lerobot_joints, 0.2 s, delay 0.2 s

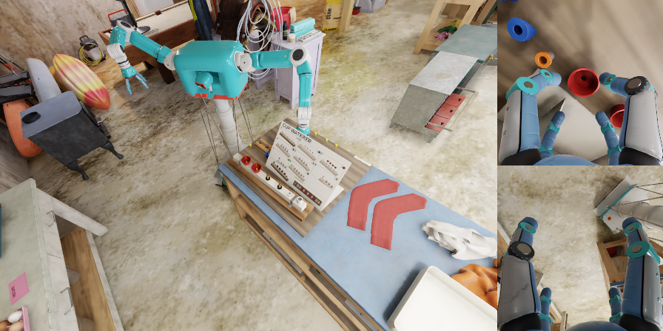R joints -5 127 23 118 131 -84 -54, 310 -374 1236, 1 1 -100, 1 100 1, 126, tips 0 -73 123, 72 0 123, 0 72 123, -72 0 123. L joints 30 102 -71 88 -71 49 139, 285 655 915, 0 -1 -100, -86 50 -1, 67, tips 0 40 123, 40 0 123, 0 -40 123, -40 0 123. Torso joints 540. Base. Camera 1193 757 1849, -55 -30 -78, -32 94 -14
{"right_j1.pos": -4.8, "right_j2.pos": 127.4, "right_j3.pos": 23.4, "right_j4.pos": 118.4, "right_j5.pos": 130.6, "right_j6.pos": -84.3, "right_j7.pos": -54.3, "right_grip.pos": 100, "right_thumb_x.pos": 0.0, "right_thumb_y.pos": -72.6, "right_thumb_z.pos": 123.2, "right_index_x.pos": 72.4, "right_index_y.pos": 0.0, "right_index_z.pos": 123.3, "right_middle_x.pos": 0.0, "right_middle_y.pos": 72.4, "right_middle_z.pos": 123.3, "right_ring_x.pos": -72.5, "right_ring_y.pos": 0.0, "right_ring_z.pos": 123.2, "left_j1.pos": 29.5, "left_j2.pos": 101.8, "left_j3.pos": -70.7, "left_j4.pos": 88.4, "left_j5.pos": -71.2, "left_j6.pos": 49.4, "left_j7.pos": 138.8, "left_grip.pos": 53, "left_thumb_x.pos": 0.0, "left_thumb_y.pos": 40.3, "left_thumb_z.pos": 122.8, "left_index_x.pos": 40.3, "left_index_y.pos": 0.0, "left_index_z.pos": 123.0, "left_middle_x.pos": 0.0, "left_middle_y.pos": -40.3, "left_middle_z.pos": 122.7, "left_ring_x.pos": -40.4, "left_ring_y.pos": 0.0, "left_ring_z.pos": 122.9, "t1.pos": 540.4, "forward.pos": 0.0, "left.pos": 0.0, "turn_left.pos": 0.0}

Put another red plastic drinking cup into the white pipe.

{"right_j1.pos": -4.8, "right_j2.pos": 127.5, "right_j3.pos": 23.5, "right_j4.pos": 118.4, "right_j5.pos": 130.6, "right_j6.pos": -84.3, "right_j7.pos": -54.3, "right_grip.pos": 100, "right_thumb_x.pos": 0.0, "right_thumb_y.pos": -72.5, "right_thumb_z.pos": 123.2, "right_index_x.pos": 72.3, "right_index_y.pos": 0.0, "right_index_z.pos": 123.3, "right_middle_x.pos": 0.0, "right_middle_y.pos": 72.3, "right_middle_z.pos": 123.3, "right_ring_x.pos": -72.3, "right_ring_y.pos": 0.0, "right_ring_z.pos": 123.3, "left_j1.pos": 29.1, "left_j2.pos": 99.6, "left_j3.pos": -71.1, "left_j4.pos": 86.5, "left_j5.pos": -72.1, "left_j6.pos": 48.3, "left_j7.pos": 138.8, "left_grip.pos": 53, "left_thumb_x.pos": 0.0, "left_thumb_y.pos": 40.5, "left_thumb_z.pos": 122.8, "left_index_x.pos": 40.2, "left_index_y.pos": 0.0, "left_index_z.pos": 123.0, "left_middle_x.pos": 0.0, "left_middle_y.pos": -40.6, "left_middle_z.pos": 122.8, "left_ring_x.pos": -40.7, "left_ring_y.pos": 0.0, "left_ring_z.pos": 122.9, "t1.pos": 540.5, "forward.pos": 0.0, "left.pos": 0.0, "turn_left.pos": 0.0}
